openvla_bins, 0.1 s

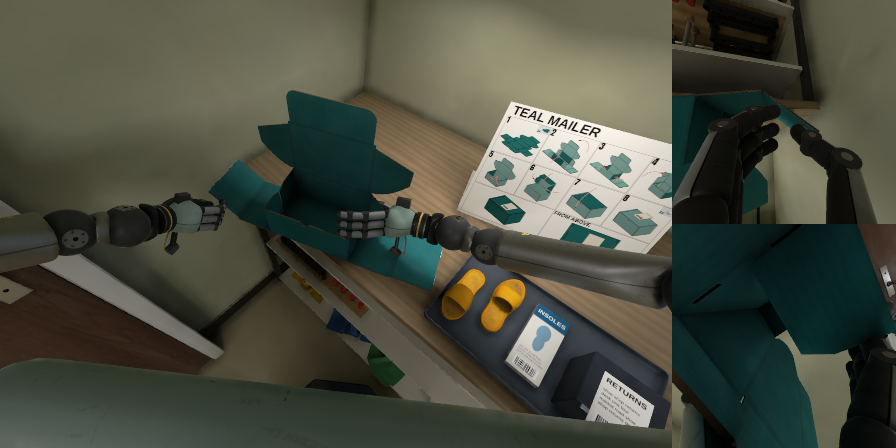R 49 -33 710, -90 -23 37, -44 40 -81, 126, tips 0 -83 141, 23 82 142, 0 81 143, -23 82 143. L -319 -42 737, 28 -20 94, -88 -45 16, 12, tips 0 17 144, 23 -13 146, 0 -13 146, -23 -13 146. Base. Head 6 54. Camera 1481, 0 -58 -81

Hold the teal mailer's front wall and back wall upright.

128 128 128 128 128 128 255 128 128 128 128 128 128 128 128 128 128 128 128 124 135 136 137 131 114 33 128 128 128 128 128 128 128 128 128 128 128 128 128 128 128 128 128
